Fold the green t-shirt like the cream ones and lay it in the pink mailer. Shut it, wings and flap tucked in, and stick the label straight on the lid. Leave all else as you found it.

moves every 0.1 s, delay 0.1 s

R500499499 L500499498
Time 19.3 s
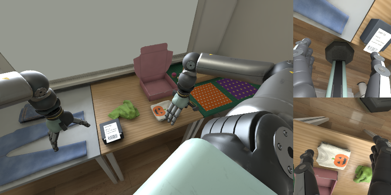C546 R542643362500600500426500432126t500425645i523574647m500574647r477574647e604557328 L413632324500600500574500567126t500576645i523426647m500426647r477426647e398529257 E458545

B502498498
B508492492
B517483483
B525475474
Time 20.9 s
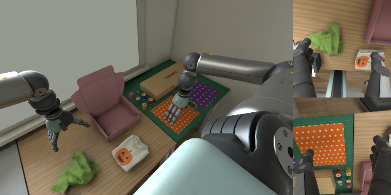C546 R542644361500600499426499432126t500425645i523574647m500574647r477574647e603557326 L413632323500600499574500567126t500576645i523426647m500426647r477426647e397529252 E458545

R499497496 B506494494
hold
hold
hold
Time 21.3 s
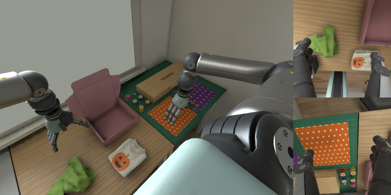C546 R542643361500600500426500432126t500425645i523574647m500574647r477574647e604557328 L413631323500600500574500567126t500576645i523426647m500426647r477426647e397529256 E458545

hold
hold
hold
hold
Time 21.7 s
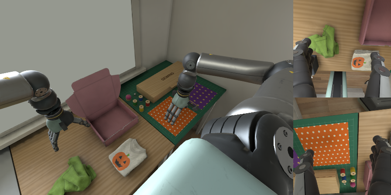C546 R542643362500600499426499432126t500425645i523574647m500574647r477574647e604557328 L413632324500600500574500567126t500576645i523426647m500426647r477426647e398529257 E458545

hold
L500499498 E507502
E529508
E561517
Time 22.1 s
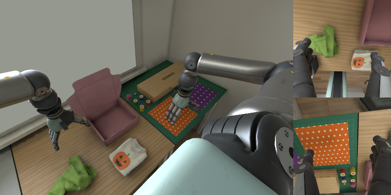C546 R545643361500600499425500434126t500425645i523574647m500574647r477574647e605557327 L415632325500600500575500566126t500576645i523426647m500426647r477426647e398529259 E459546

E593526
E614532
E619534
E606530
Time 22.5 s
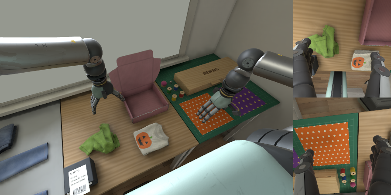C552 R591641336500600499406499467126t500425645i523574647m500574647r477574647e635554281 L458630352500600500595500532126t500576645i523426647m500426647r477426647e417527296 E481552

E575521
hold
hold
hold
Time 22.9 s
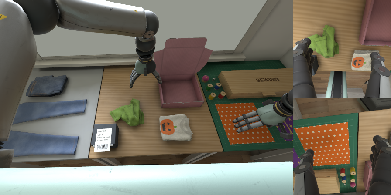C558 R620639303500600500400500498126t500425645i523574647m500574647r477574647e644553238 L497628360500600500600500501126t500576645i523426647m500426647r477426647e442525320 E499557

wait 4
Li500498499r500498499
Li500491496r500491496
Li500483491r500483491
Li500481489r500481489
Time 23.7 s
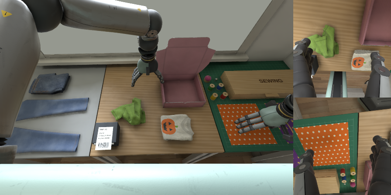C558 R620639302500600500400500499126t500425645i523574647m500574647r477574647e644553236 L499628360500600500600500500126t500576645i523423645m500426647r477423645e443525321 E500557

Li500481487r500481487
Li500486490r500486490
Li500492494r500492494
hold
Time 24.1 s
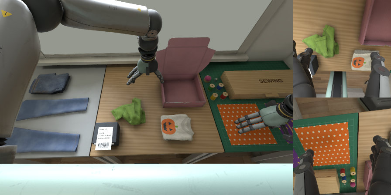C558 R620639302500600500400500499126t500425645i523574647m500574647r477574647e644553236 L499628360500600500600500500126t500576645i523400632m500426647r477400632e443525321 E500557

hold
L495502497500496500500t500496500m500504500
L491504496500492500500t500493500m500507500
R499499499 L489505496500490500500t500491500m500509500
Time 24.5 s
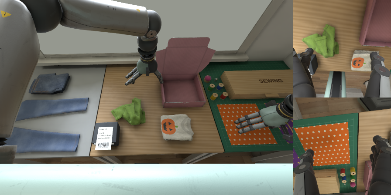C558 R620639302499600500400499499126t500425645i523574647m500574647r477574647e643553236 L498629360500600500600500504126t500573645i523397629m500429647r477397629e442525321 E500557

L488505496500489500500t500490500m500510500
L488506495500489500500t500491500m500510500
L489506495500489500500t500492500m500511500
L488506495500489500500t500494500m500511500
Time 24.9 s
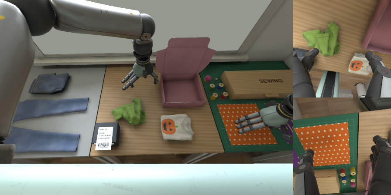C558 R620639302500600500400500499126t500425645i523574647m500574647r477574647e644553236 L494631358500600500598500518106t500563646i523397629m500440647r477397629e437527321 E500557

L487506495501488500500t500494500m500511500
L487507495501487500500t500493499m500511500
L486508494500486500500t500493499m500511500
L486508494500486500500t500492499m500511500
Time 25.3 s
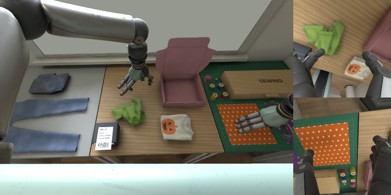C558 R620639302500600500400500499126t500425645i523574647m500574647r477574647e644553236 L488635356500600500592500538082t500555645i523397629m500455647r477397629e432530322 E500557

L485507494500486500500t500492500m500512500
L484508494500485500500t500491500m500512500
L483509494500484500500t500491500m500511500
L484509494500485499500t500491500m500505500
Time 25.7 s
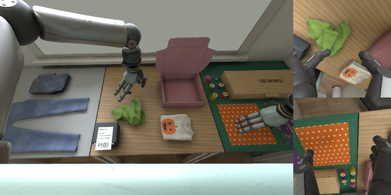C558 R620639302499600500400499499126t500425645i523574647m500574647r477574647e644553236 L482639354500600500581500558060t500546645i523397629m500468647r477397629e425533321 E500557

L484508494500485499500t500491500m500504500
L484509493500484500500t500490500
L484509494500484500500t500489500
L484509494500484500500t500498500m500505499
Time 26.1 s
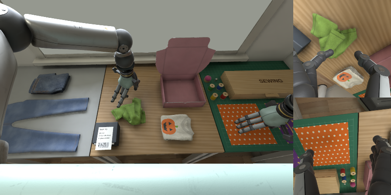C558 R621639302500600500400500499126t500425645i523574647m500574647r477574647e644553236 L475643352500600500565500576044t500536645i523397629m500474647r477397629e418537320 E500557

L484508494500484500500t500491498i500502502m500516495r500502502
L485508494500485500500t500497500i500500499m500500499r500500499
L485508494500486500500m500496501
L485508494500486500500t500498500i500498498m500492502r500498498
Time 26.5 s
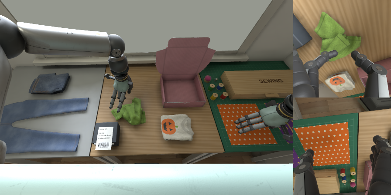C558 R621639302499600500400499499126t500425645i523574647m500574647r477574647e644553236 L469647350500600500546500589031t500529645i523399631m500480645r477399631e412541319 E500557

L486508494501486500500i500498498r500498498
L487507495500487500500t500498500
L487507495500488500500
L488506495500488500500e492504497
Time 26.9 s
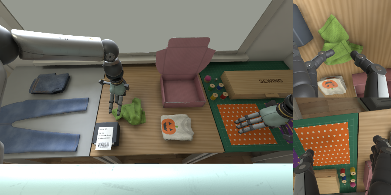C558 R621639302500600500400499499126t500425645i523574647m500574647r477574647e644553236 L463650348500600500526500596035t500528645i523401632m500475646r477401632e406544317 E500557

L489506495500489500500e494501498
L489506496500489500500i500497498r500497498e494503497
L489506496500490500500
L489505496500490500500i500496496r500496496
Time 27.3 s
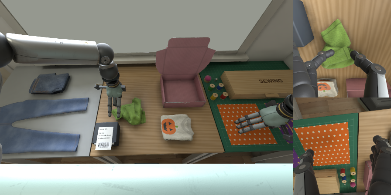C558 R621639302499600500400499499126t500425645i523574647m500574647r477574647e644553236 L459653346500600500509500600035t500527645i523400632m500475646r477400632e403546315 E500557

L490505496500491500500
L494503497500494500500i500498498r500498498
L497500498
hold
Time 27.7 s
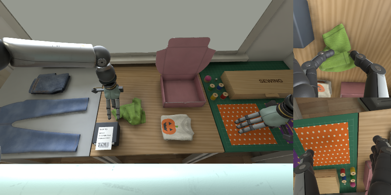C558 R621639302500600500400500499126t500425645i523574647m500574647r477574647e644553236 L456655345500600500498500600035t500527645i523397629m500475646r477397629e400548314 E500557

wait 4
L498499498
hold
hold
hold
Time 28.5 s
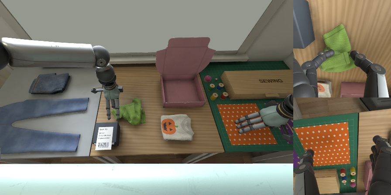C558 R621639302500600500400500499126t500425645i523574647m500574647r477574647e644553236 L455655345500600500499500600035t500527645i523397629m500475646r477397629e399547314 E500557

Lt500502501i500501501m500497501r500501501
Lt500514504i500508507m500486504r500508507
Lt500527505i500518513m500469504r500518513
Lt500540501i500523515m500463501r500523515
Lt500535497i500520511m500466496r500520511
Li500513506r500513506
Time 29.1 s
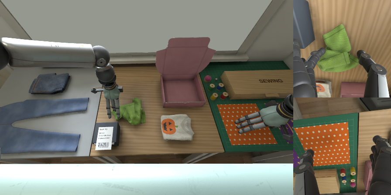C558 R621639302500600500400500499126t500425645i523574647m500574647r477574647e644553236 L455655345500600500499500600086t500551650i523413640m500447651r477413640e399547314 E500557

Lt500514496
Lt500508497i500503501m500496499r500503501
hold
Lt500501499
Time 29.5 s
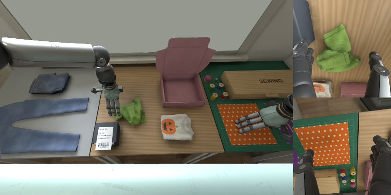C558 R621639302500600500400500499126t500425645i523574647m500574647r477574647e644553236 L455655345500600500499500600126t500574646i523425646m500427647r477425646e399547314 E500557

R498499500
R495500501501500502500
R493500503502500503500
R491501504503501505500
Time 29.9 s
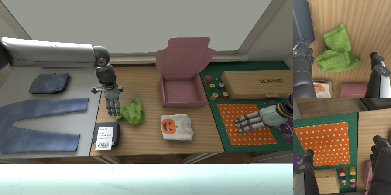C558 R620640303498600500400498499126t500425645i523574647m500574647r477574647e644553236 L455655345500600500499500600126t500575645i523426646m500426647r477426646e399547314 E500557

R488501506503501506500
R486501507503501507500
R484501509504501507500e499507500
R483502509505501508500
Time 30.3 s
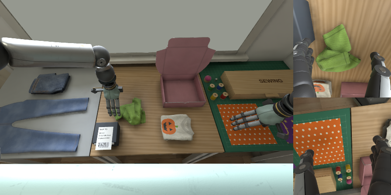C558 R615640306490599504401490500126t500425645i523574647m500574647r477574647e644553236 L455655345500600500499500600126t500575645i523426646m500426647r477426646e399547314 E500557

R483502509505501509500
R483503507504501509500e499507498
R483503506503501509500e498513499
R483504505503501508500e498513496
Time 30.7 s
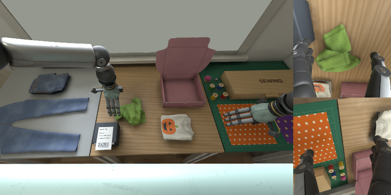C558 R608642310477597510403477501126t500425645i523574647m500574647r477574647e643558234 L455655345500600500499500600126t500575645i523426646m500426647r477426646e399547314 E500557

R482506503503501508500e497515497
R482508501502500507500e496518498
R480509502502500508500e496518500
R477509502501500508500e495520502
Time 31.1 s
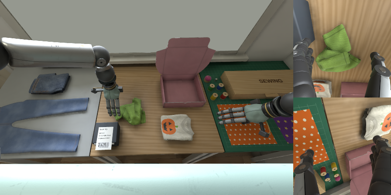C558 R600645312466593514406466501126t500425645i523574647m500574647r477574647e642565232 L455655345500600500499500600126t500575645i523426646m500426647r477426646e399548314 E500557

R473509503501499508500e494522504
R469509505502498509500e492524506
R465508506502497509500e491525508
R461507507502496509500e490526512
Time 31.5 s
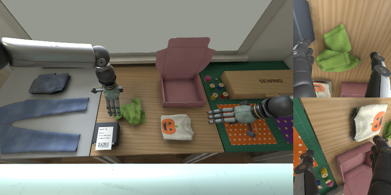C558 R588649314454588515411454499126t500425645i523574647m500574647r477574647e639575233 L455655345500600500499500600126t500575645i523426646m500426647r477426646e399548314 E500557

R458505508502495509500
R454503510502494510500
R450500511503493510500e486525522
R446498511503491509500e485523526
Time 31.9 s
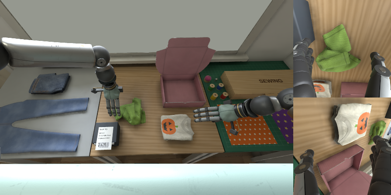C558 R570652318441580513419442491126t500425645i523574647m500574647r477574647e634586239 L455655345500600500499500600126t500575645i523426646m500426647r477426646e399547314 E500557

R444495511504490508500e483521530
R443492511504489508500e482519532
R442489509504488508500e481516535
R441487507505487507500e480513538
